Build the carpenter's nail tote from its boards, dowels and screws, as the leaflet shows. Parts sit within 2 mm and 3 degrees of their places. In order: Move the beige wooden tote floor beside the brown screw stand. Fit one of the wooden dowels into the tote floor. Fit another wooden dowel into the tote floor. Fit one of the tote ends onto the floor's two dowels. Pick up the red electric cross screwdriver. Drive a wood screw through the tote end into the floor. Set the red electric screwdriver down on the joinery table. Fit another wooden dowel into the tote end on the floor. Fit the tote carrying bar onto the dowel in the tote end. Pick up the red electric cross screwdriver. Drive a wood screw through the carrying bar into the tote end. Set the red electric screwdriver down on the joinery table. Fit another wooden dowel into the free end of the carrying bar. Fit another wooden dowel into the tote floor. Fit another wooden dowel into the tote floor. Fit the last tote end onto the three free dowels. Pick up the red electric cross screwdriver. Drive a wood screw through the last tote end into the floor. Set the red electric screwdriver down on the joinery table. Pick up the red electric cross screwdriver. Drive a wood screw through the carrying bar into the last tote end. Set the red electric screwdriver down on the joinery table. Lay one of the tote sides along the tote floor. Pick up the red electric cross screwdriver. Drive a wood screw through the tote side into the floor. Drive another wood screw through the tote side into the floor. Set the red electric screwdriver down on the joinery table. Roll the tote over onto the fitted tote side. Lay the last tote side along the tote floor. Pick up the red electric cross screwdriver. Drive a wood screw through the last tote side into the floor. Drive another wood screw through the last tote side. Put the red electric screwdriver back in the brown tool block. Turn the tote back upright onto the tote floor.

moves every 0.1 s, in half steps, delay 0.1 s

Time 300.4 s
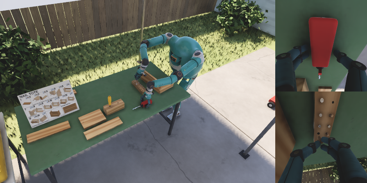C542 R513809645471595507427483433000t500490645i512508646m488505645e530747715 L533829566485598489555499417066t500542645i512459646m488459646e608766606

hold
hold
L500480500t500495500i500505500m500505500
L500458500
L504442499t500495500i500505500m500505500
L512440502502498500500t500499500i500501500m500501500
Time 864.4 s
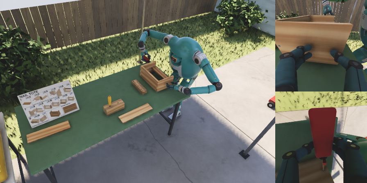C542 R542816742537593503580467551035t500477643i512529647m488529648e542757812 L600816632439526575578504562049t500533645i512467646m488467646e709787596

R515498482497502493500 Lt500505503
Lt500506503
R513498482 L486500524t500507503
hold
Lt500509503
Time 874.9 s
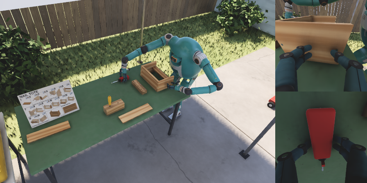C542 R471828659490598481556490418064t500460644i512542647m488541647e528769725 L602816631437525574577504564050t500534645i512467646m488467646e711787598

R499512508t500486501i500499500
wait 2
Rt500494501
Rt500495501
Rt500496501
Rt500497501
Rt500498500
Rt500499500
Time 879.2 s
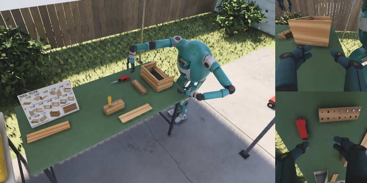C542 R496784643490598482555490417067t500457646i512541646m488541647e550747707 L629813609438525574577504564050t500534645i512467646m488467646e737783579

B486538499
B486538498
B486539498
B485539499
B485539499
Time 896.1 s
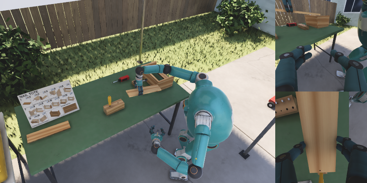C542 R518787576499600500537500407079t500450646i512546647m488546646e583746609 L556813489520525595598504479050t500534645i512467646m488467646e600783386

B486466441
B486464439
B485463437
B485463436
B485463435
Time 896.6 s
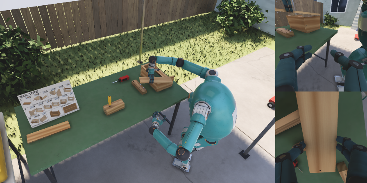C542 R551787622499600500515500401079t500450646i512546647m488546646e622746638 L568813528541525588590504457050t500534645i512467646m488467646e587783418

B485463436
B485463437
B485464439
B486466442
B487468445
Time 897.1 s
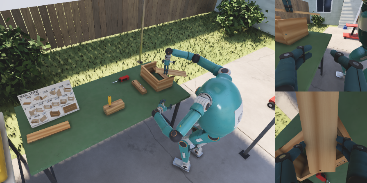C542 R594787658499600500491500400079t500450646i512546647m488546646e667746658 L589813563560525576578504437050t500534645i512467646m488467646e582783451

B488470449
B489473454
B491476459
B492479464
B494483471
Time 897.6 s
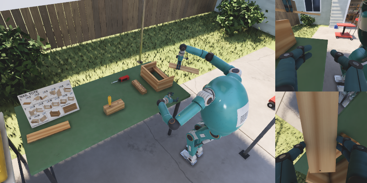C542 R630787678499600500475500403079t500450646i512546647m488546646e702746665 L609813585572525565566504425050t500534645i512467646m488467646e583783476

B495487477
B497491484
B498494491
hold
B500498503
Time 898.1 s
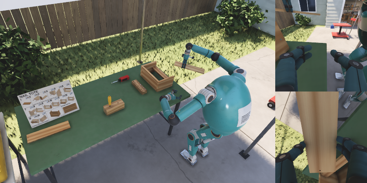C542 R642787683499600500470500405079t500450646i512546647m488546646e713746666 L616813591575525561562504422050t500534645i512467646m488467646e585783483

B500496508
B500493513
B500490518
B501487523
B501484527
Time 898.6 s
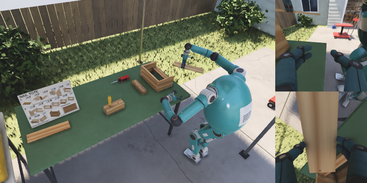C542 R637786681499600500475500403079t500450646i512546647m488546646e709746669 L617813588572525565566504425050t500534645i512467646m488467646e592783479

B500482531
B500480535
B501477539
B501475543
B501473547
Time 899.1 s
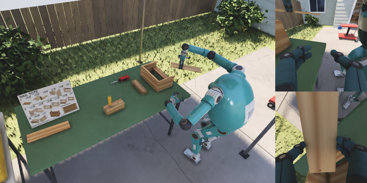C542 R628787677499600500489500401079t500450646i512546647m488546646e701746675 L621813583562525574576504435050t500534645i512467646m488467646e611783471

B501472551
B502470554
B502468557
B502466559
B502465562
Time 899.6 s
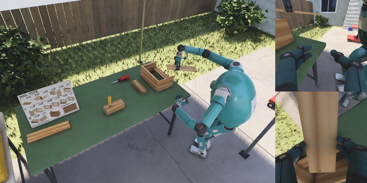C542 R616787669499600500509500400079t500450646i512546647m488546646e688746682 L628813575546525585588504452050t500534645i512467646m488467646e641783464

B502463564
B502462566
B502462567
B503461569
B503461570
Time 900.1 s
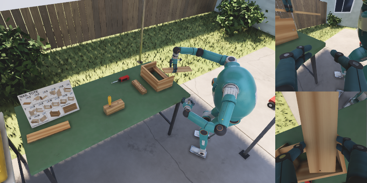C542 R603786656499600500534500406079t500450646i512546647m488546646e670746686 L639813568523525594597504475050t500534645i512467646m488467646e679783463

B503460570
B502460570
B502460571
B503460571
B503461570
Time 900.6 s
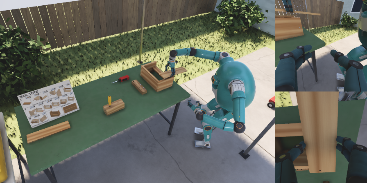C542 R594786639500600500558500418079t500450646i512546647m488546646e650746686 L652813563497525597600504502050t500534645i512467646m488467646e718783473

B502461568
B502462567
B502463565
B502464563
B502465561
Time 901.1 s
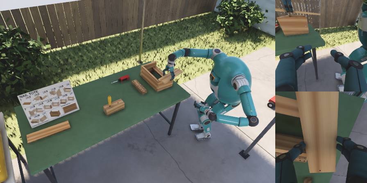C542 R590786622500600499576500435079t500450646i512546647m488546646e633746681 L664813563473525593596504527050t500534645i512467646m488467646e751783492

B502467559
B502468556
B502470553
B501472550
B501474546
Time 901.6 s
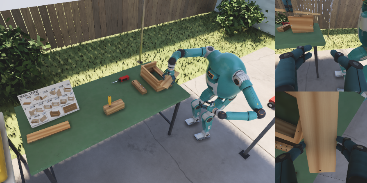C542 R589787606500600499588500452079t500450646i512546647m488546646e619746673 L674813564455525585589504546050t500534645i512467646m488467646e774783513

B501476542
B501479538
B500481534
B500483530
B500485525
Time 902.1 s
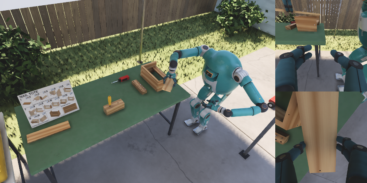C542 R591787596500600499594500465079t500450646i512546647m488546646e611746667 L681813566443525578581504558050t500534645i512467646m488467646e787783530

B501488521
B501491516
B500494511
B500496507
hold
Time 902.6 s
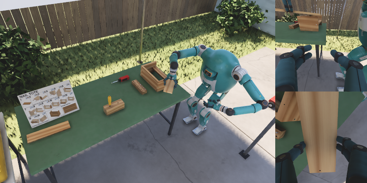C542 R592787593500600499595500470079t500450646i512546647m488546646e608746664 L684813568439525575578504562050t500534645i512467646m488467646e791783537

B501498500
B502495499
B503490500
B505486500
B507483500
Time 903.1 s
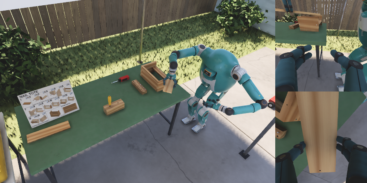C542 R589786595500600499595500470079t500450646i512546647m488546646e605746666 L680813570439525575578504562050t500534645i512467646m488467646e788783539

B508480500
B509477501
B510474501
B511471500
B512469500
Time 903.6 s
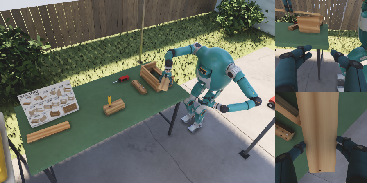C542 R577786603500600499595500470079t500450646i512546647m488546646e593746674 L669813578439525575578504562050t500534645i512467646m488467646e777783547

B513467500
B513465500
B514464500
B515462500
B515461500
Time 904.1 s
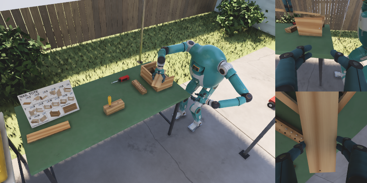C542 R561786615500600499595500470079t500450646i512546647m488546646e577746686 L652813590439525575578504562050t500534645i512467646m488467646e760783559

B515461501
B515461501
B515461500
B515462500
B514463500
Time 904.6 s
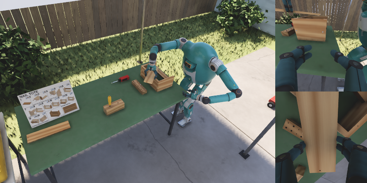C542 R542787628500600499596500470079t500450646i512546647m488546646e558746699 L634813603439525575578504562050t500534645i512467646m488467646e742783572

B514464500
B513466500
B513468501
B512470501
B511472500
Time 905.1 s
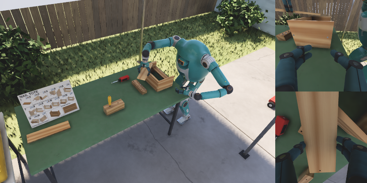C542 R526787639500600499596500471079t500450646i512546647m488546646e542746710 L618813614439525575578504563050t500534645i512467646m488467646e726783584

B509475500
B508478500
B507481500
B506485500
B505488500
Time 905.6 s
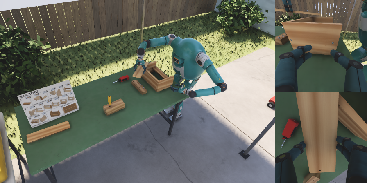C542 R516787646500600499596500471079t500450646i512546647m488546646e532746717 L608813622439525575578504563050t500534645i512467646m488467646e716783591

B504491500
hold
B500499500
hold
hold
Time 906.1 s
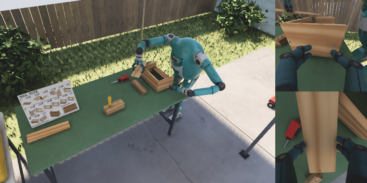C542 R515787647500600499596500471079t500450646i512546647m488546646e530746719 L606813623439525575578504563050t500534645i512467646m488467646e714783592

hold
hold
hold
hold
R506484499491506492500t500534493i500471496m500471497 L500484490494502509500t500507500i500493500m500493500
R513470498482512485500t500544488i500463493m500463494 L497466479491504519500t500515500i500484500m500484500
